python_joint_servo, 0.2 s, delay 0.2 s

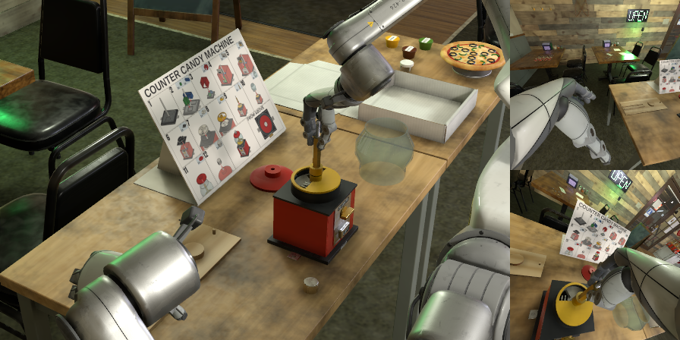R joints 118 71 -111 124 -110 72 -73, 541 -239 247, 6 0 -100, 89 -45 5, 8, tips 17 38 133, 25 62 135, 7 63 135, -11 58 131. L joints -3 78 43 104 -78 85 -148, 443 449 392, 8 -54 -84, -99 -14 0, 104, tips 9 10 133, 25 -112 135, 6 -113 135, -11 -113 131. Torso joints 656. Base. Camera -108 1046 1092, 45 -72 -54, -85 -53 0
right.servo_j([2.058, 1.241, -1.935, 2.168, -1.928, 1.265, -1.276])
right.gripper.move(0.008)
right.move_thumb(0.017, 0.038, 0.133)
right.move_index(0.025, 0.062, 0.135)
right.move_middle(0.007, 0.063, 0.135)
right.move_ring(-0.011, 0.058, 0.131)
left.servo_j([-0.047, 1.363, 0.749, 1.822, -1.365, 1.492, -2.585])
left.gripper.move(0.104)
left.move_thumb(0.009, 0.010, 0.133)
left.move_index(0.025, -0.112, 0.135)
left.move_middle(0.006, -0.113, 0.135)
left.move_ring(-0.011, -0.113, 0.131)
torso.move(0.656)
base.move(0.000, 0.000, 0.000)

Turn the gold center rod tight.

right.servo_j([2.029, 0.988, -1.949, 1.897, -1.582, 1.652, -0.659])
right.gripper.move(0.000)
right.move_thumb(0.017, 0.054, 0.128)
right.move_index(0.023, 0.053, 0.132)
right.move_middle(0.006, 0.059, 0.133)
left.servo_j([-0.047, 1.363, 0.750, 1.826, -1.365, 1.491, -2.582])
base.move(0.000, 0.000, -0.001)
